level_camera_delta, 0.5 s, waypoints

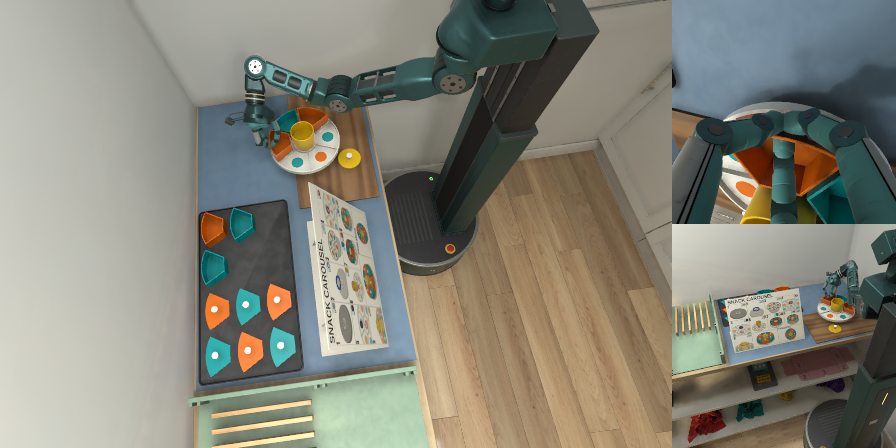R -292 1044 710, 9 96 -27, 31 23 92, 0, tips 0 -8 151, 6 3 151, -9 5 152. Base. Camera 1117, -6 93 37, 100 6 0

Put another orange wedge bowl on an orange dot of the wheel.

R507500570501568500504t499511494i481494488m522488484 B500500500
